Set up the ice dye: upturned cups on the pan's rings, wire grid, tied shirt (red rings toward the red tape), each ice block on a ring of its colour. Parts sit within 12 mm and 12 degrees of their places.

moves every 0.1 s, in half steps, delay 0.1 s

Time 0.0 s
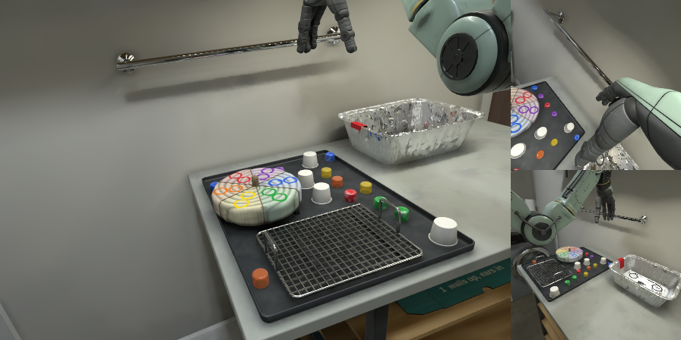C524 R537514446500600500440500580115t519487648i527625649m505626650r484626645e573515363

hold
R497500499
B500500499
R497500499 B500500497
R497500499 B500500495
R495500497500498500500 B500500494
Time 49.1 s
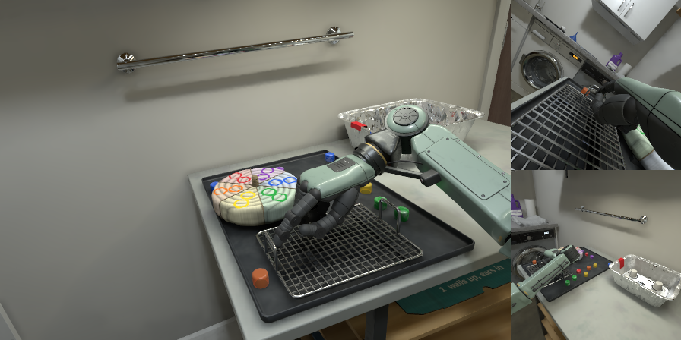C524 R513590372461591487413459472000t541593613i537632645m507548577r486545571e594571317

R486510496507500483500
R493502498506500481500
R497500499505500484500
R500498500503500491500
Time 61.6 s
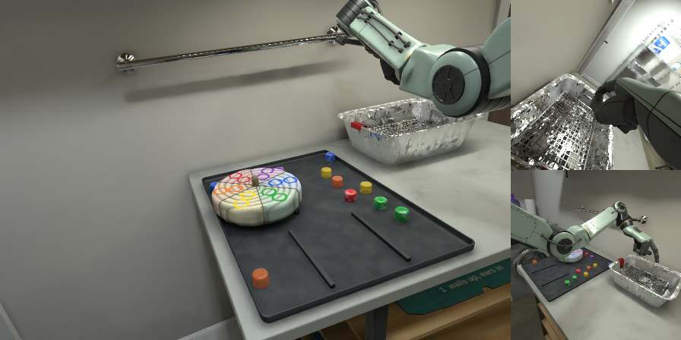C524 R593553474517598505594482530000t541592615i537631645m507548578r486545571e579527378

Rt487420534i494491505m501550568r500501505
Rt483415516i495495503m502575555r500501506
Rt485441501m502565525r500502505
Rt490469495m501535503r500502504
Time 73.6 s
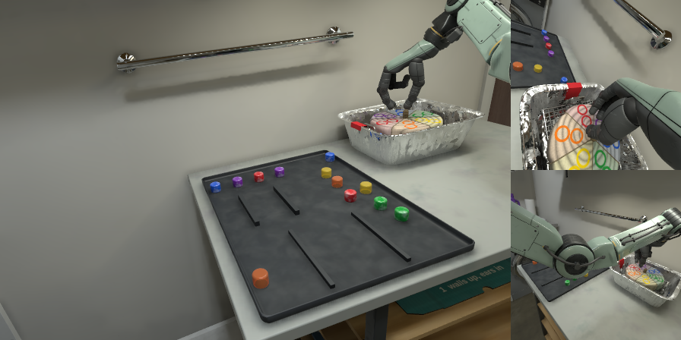C524 R591559475500600501416499554024t520535648i531578649m508578650r486549580e612525382

R412500449498514501500
R411504447498514501500
R414506448500514500500
R414510448500512500500
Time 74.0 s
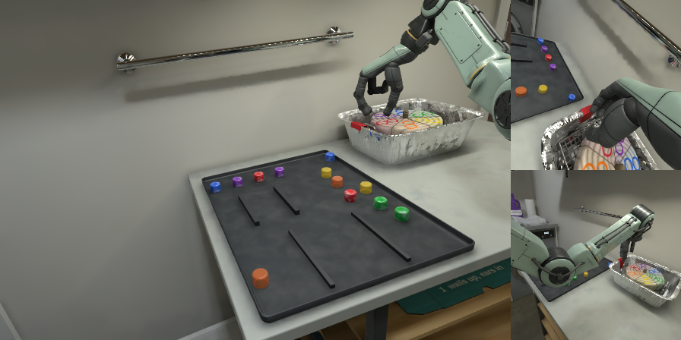C524 R569559462500600501423499564032t519531648i531582650m509582650r486549580e599540369

R414512448498512501500
R414518448498514501500
R414522448500514500500
R419528451500514500500
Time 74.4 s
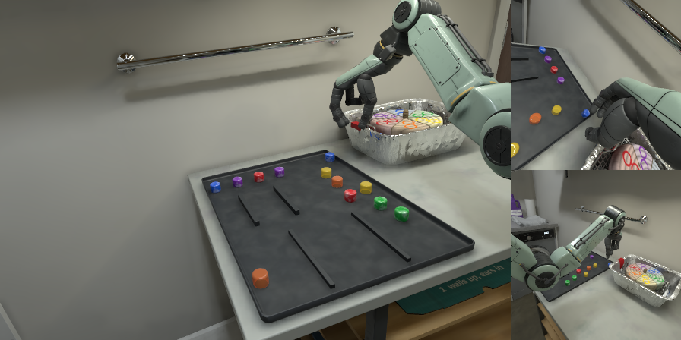C524 R553562452500600500430500571032t519531648i531582650m509582650r486549580e592546361

R430536458498514501500
R448540469498512501500
R469542481500510500500
R487534492
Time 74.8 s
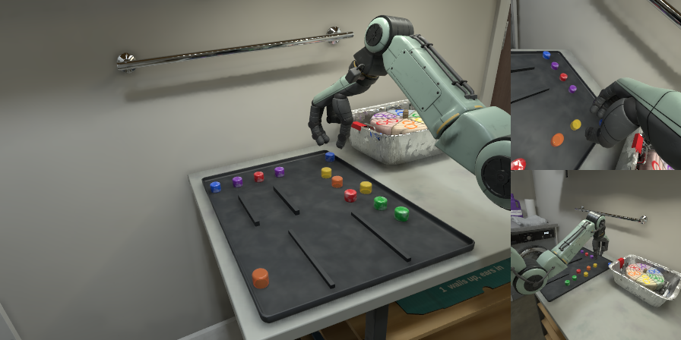C524 R539570443500600500437500578032t520531648i531582650m509582650r486549580e585552351

R495516497501502502500
hold
hold
hold
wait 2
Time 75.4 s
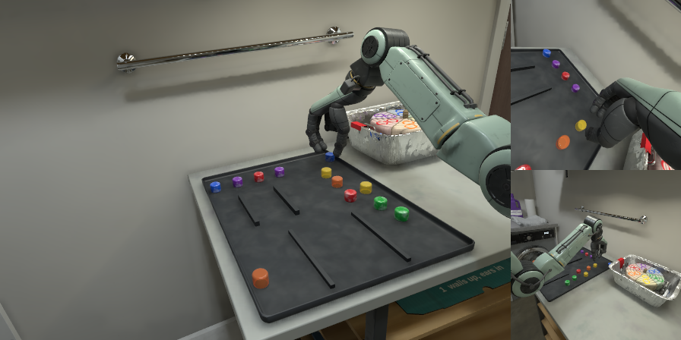C524 R537574442500600500439500579032t520531648i531582650m509582650r486549580e585554348

R497512499
R493528498
R493540498
R493546498
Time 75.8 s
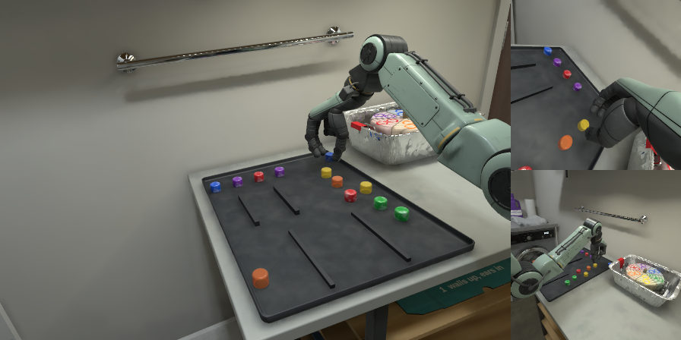C524 R537578442500600500439500579032t520531648i531582650m509582650r486549580e585554347

R497544497
R499536498t500501500m500499500
R500522500t500504500i500497500m500495500
R500512500
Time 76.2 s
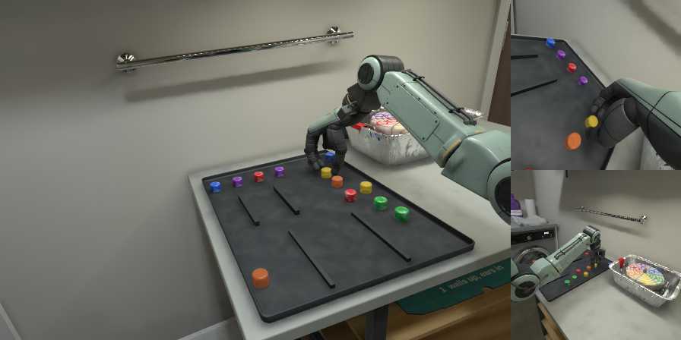C524 R536587442500600500439500579031t520531648i531582650m509582650r486549580e586556344

Rt500504500i500496500m500495500
Rt500503500i500496500m500496500
R500500500t500503500
Rt500499500i500501500m499500500
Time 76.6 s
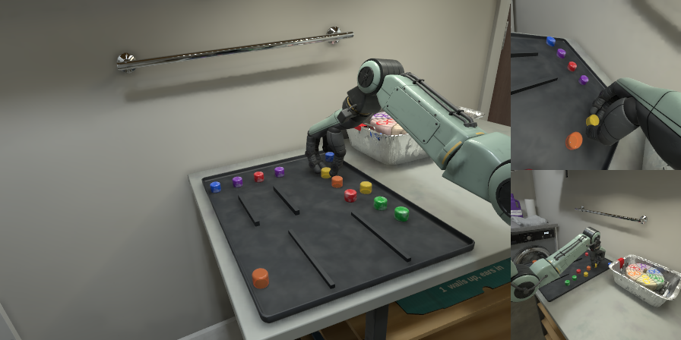C524 R536588442500600500439500579021t520536648i531577650m509576650r486549580e586556344

Rt500502499i500499500m499498499r500500499
Rt500505499m500497499r500500496
Rt500506499i500497500
Rr500500496
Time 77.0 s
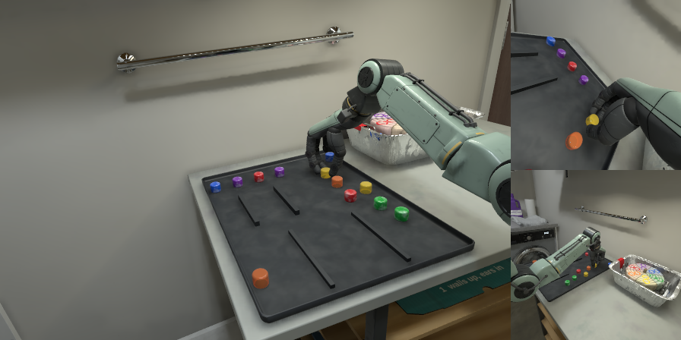C524 R536588442500600500439500579019t520537648i531576650m508574649r486549577e586556344

Ri499497499m500497499r500500497
Rt500505499i499497499r500500497
Rm500496499r500501497
Rr500501497
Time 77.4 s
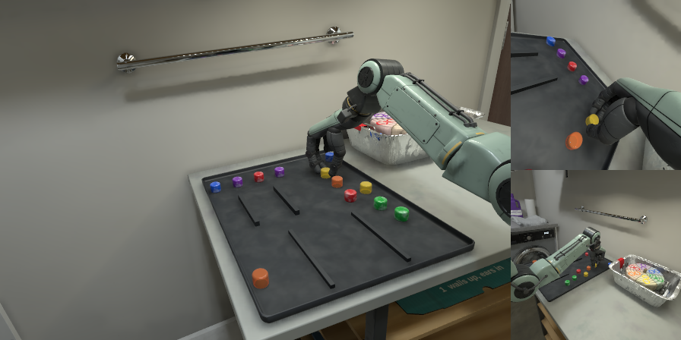C524 R536588442500600500439500579018t520537648i530576650m508574649r486549573e586556344

hold
R500498500r500501497
R502486499
R505470503
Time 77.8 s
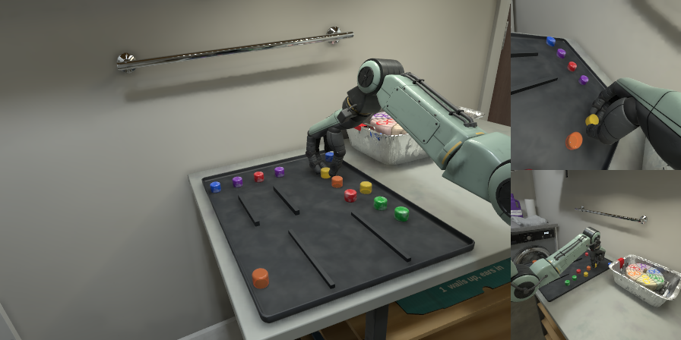C524 R536587442500600500439500579018t520537648i530576650m509574650r486550570e586556344

R517454507500504500500
R533442510500508500500
R552432517500512500500
R566428521499512498500
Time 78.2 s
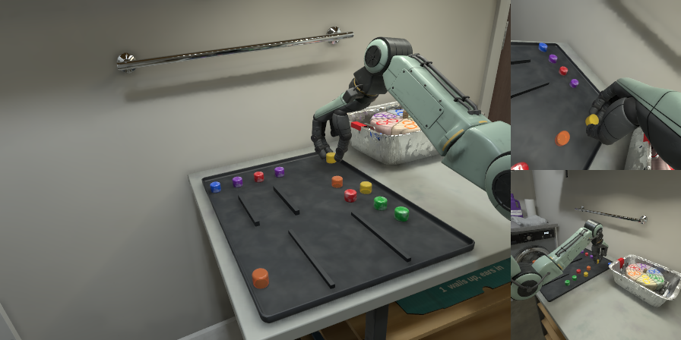C524 R541576444499600500442499582018t520537648i530576650m509574650r486550569e586555346

R573430525497512499500
R579436529498514501500
R586450531500514500500
R592464531499514498500
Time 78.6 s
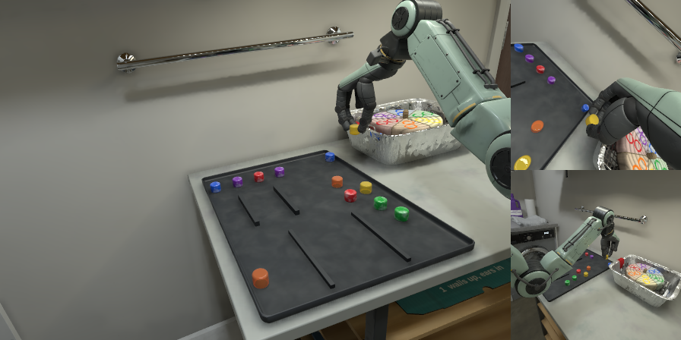C524 R558561450499600500451499587018t520537648i530576650m509574650r486550569e590551354

R596476532499514498500
R598488531500514500500
R599494533500514500500
R599500533499514498500
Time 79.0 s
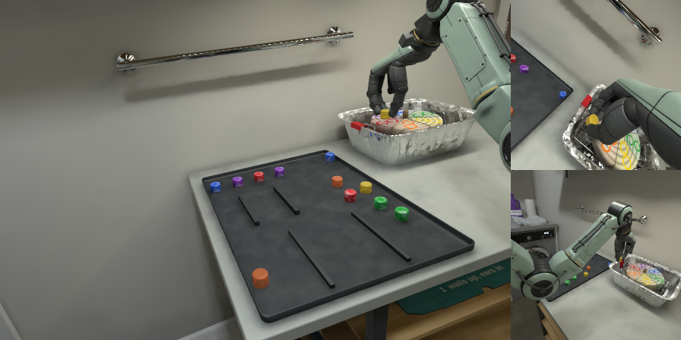C524 R580557457499600500461500592018t520537648i530576650m509574650r486550569e598548359

R599502533501514497500
R597502534502514499500
R590504530500514500500
R580502527500512500500
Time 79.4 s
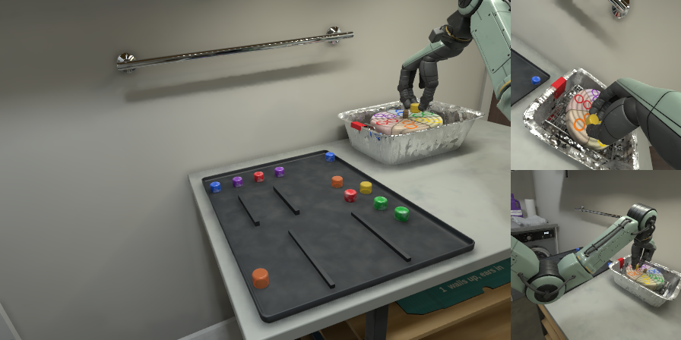C524 R604558465499600500472500596018t520537648i530576650m509574650r486550569e609544364

R564502521501510497500
R547500516501510497500
R523500507
R506500500t501506499m499497499r500501499
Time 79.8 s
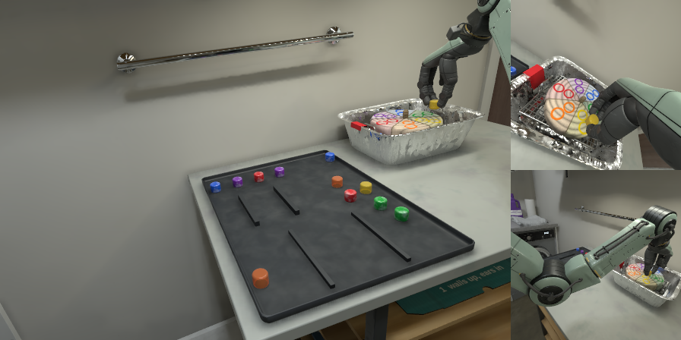C524 R615558468500600500478500598018t520537648i530576650m509574650r486550569e613542366

R500500500
hold
hold
hold
R501514496
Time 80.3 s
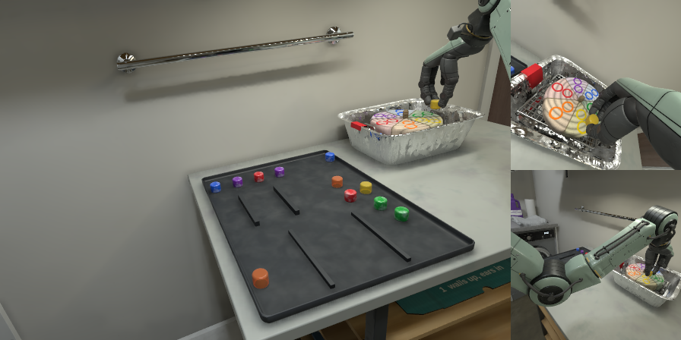C524 R615558469500600500478500598018t520538648i530576650m508573650r486551568e613542366

R501530496
R501536497
R501530497
R501522497
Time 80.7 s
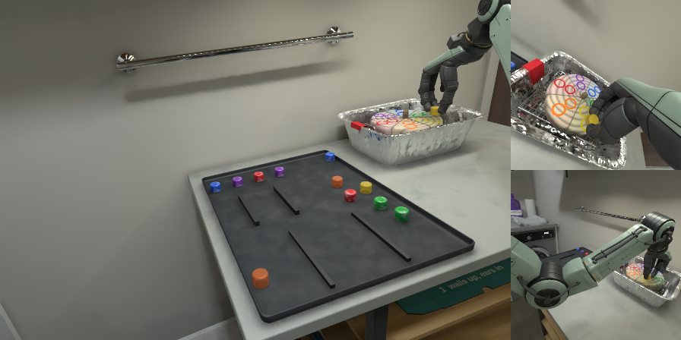C524 R615563468500600500478500598018t520538648i530576650m508573650r486551568e613544364

R500512500t500504499i500498500m500498500
R500506500t500501500i500499500m500499500
Rt500499500i500501500m500501500
R500502500
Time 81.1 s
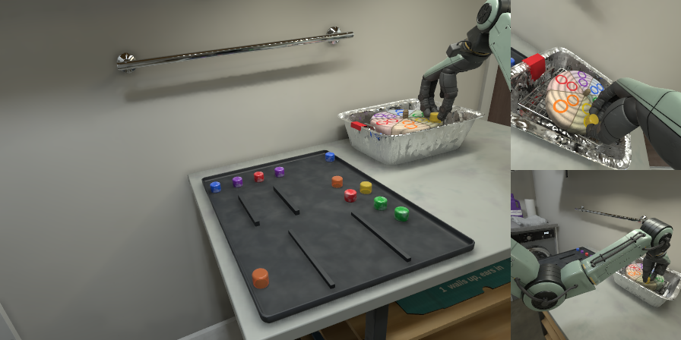C524 R615566468500600500478500598018t520537649i531576650m508574650r486551568e613545362

Rt500499500i500501500m500501500
Rt500499500i500501500m500501500
Rt500499500i500501500m500502500
R500496500
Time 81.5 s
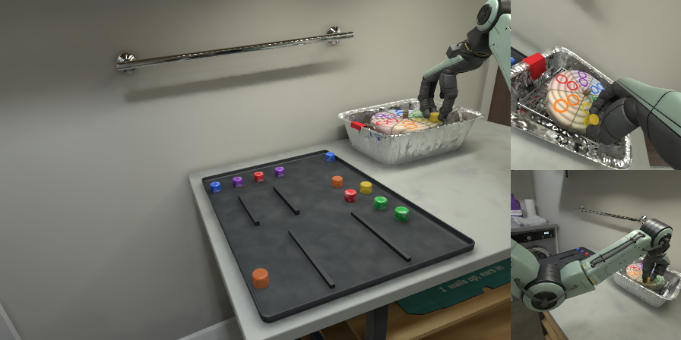C524 R615567468500600500478500598021t520536649i531577650m508575650r486551568e613545362

R497482499t500499500m500502500r500499503
R494468494m500502500r500498507
R476466476r500497508
R455470458t500498500i500501500m500502500r500498507
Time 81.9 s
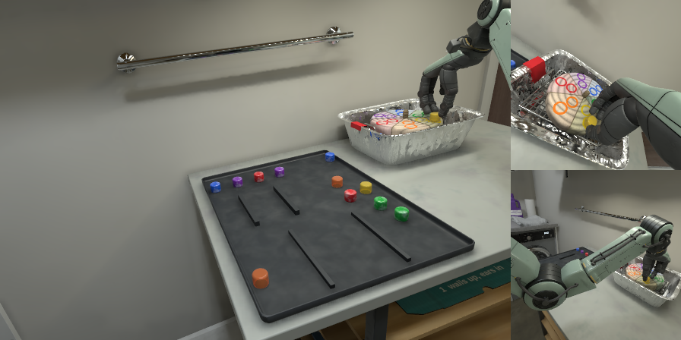C524 R614562467500600500478500598024t520535649i531578650m508578650r486550573e612545362

R437480441t500497500i500502500m500503500r500499505
R425492430i500502500
R421502425
R419506425i500501500r500500501
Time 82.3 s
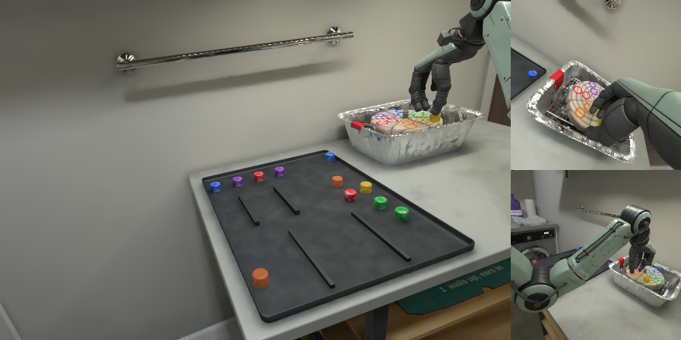C524 R602558455500600501478499598029t520532649i531580650m508580650r486548579e607550356

R419508425
R421510425
R421514425
R422514427
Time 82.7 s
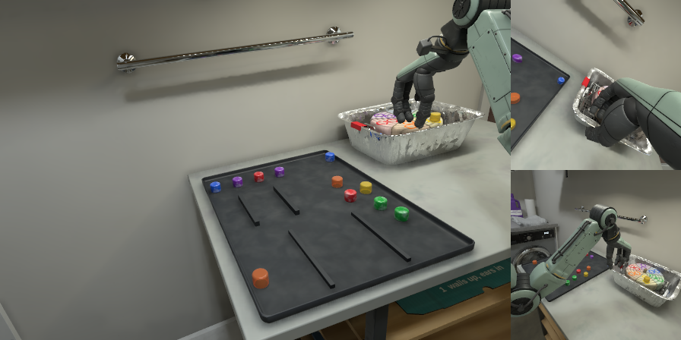C524 R584560438500600501478499598030t520532649i531581650m508581650r486548580e599557343

R422512427
R422512427
R422512427
R422512427
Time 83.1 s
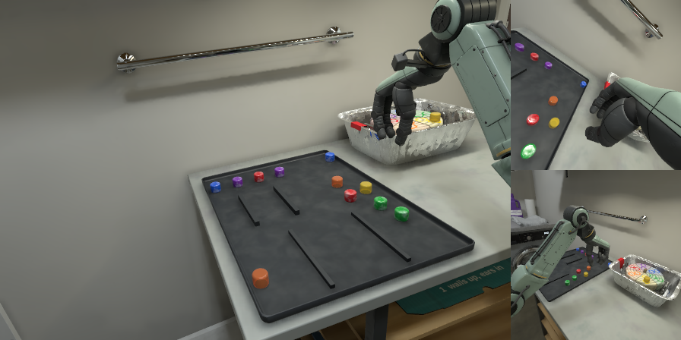C524 R567563422500600501478500598030t520532649i531581650m508581650r486548580e593562331

R422512427
R422512427
R422514427
R424512428
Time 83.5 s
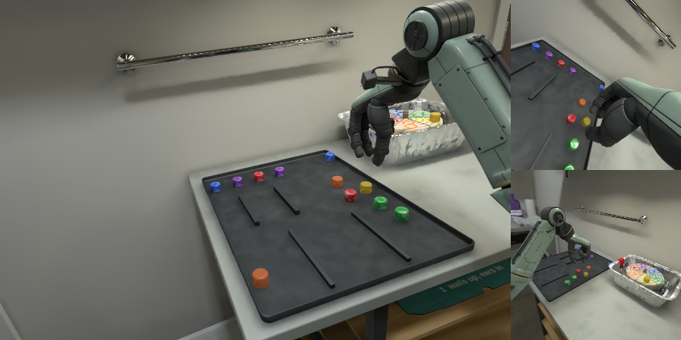C524 R547566403500600501478499598030t520532649i531581650m508581650r486548580e590565317

R424512428
R422512427
R422512427
R422512428
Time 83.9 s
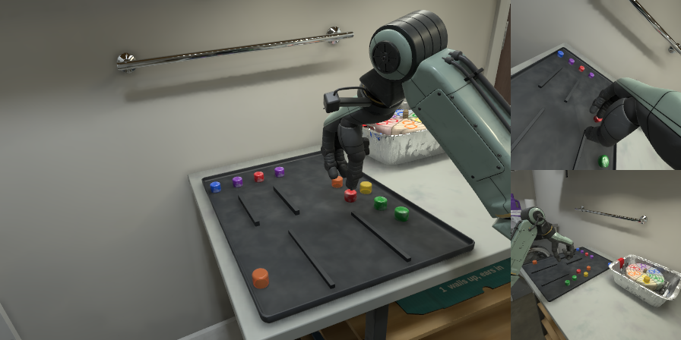C524 R532568389500600501478500598030t520532649i531581650m508581650r486548580e588566313

R422512428
R422512427
R422512427
R424512428
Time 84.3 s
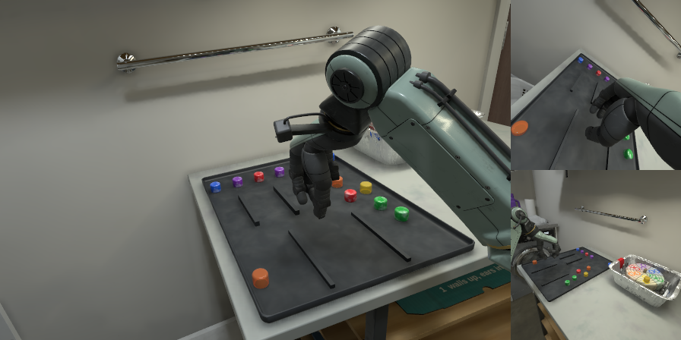C524 R514571373500600501478499598030t520532649i531581650m508581650r486548580e584566309

R430510432
R437510441
R449508453
R464504466
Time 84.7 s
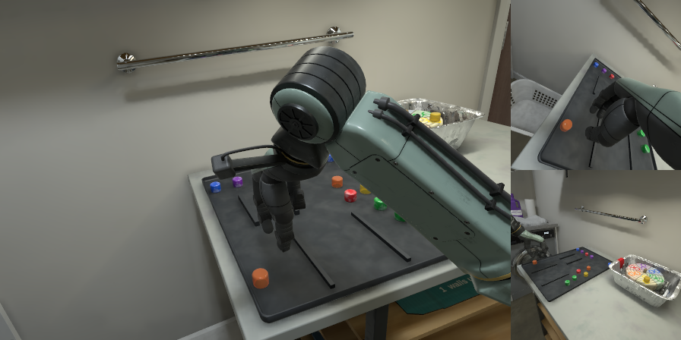C524 R499573357500600501478500598030t520532649i531581650m508581650r486548580e577564307

R481502481
hold
hold
hold
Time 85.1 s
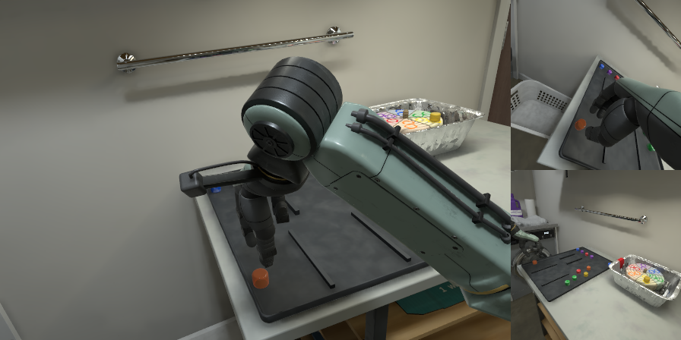C524 R493574353500600500478500598030t520532649i531581650m508581650r486548580e574564306

hold
R492522502
R488544502
R490552501
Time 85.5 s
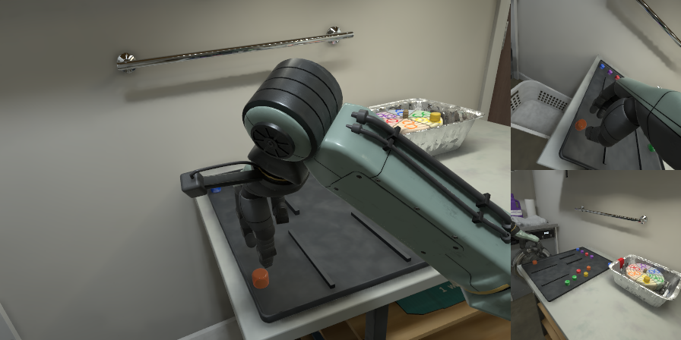C524 R493576353500600500478500598030t520532649i531581650m508581650r486548580e575564306

R496548501t500502500i500498500m500498500
R500536500t500505500i500495500m500495500
R500522500i500495500
R500510500t500504500i500495500m500495500
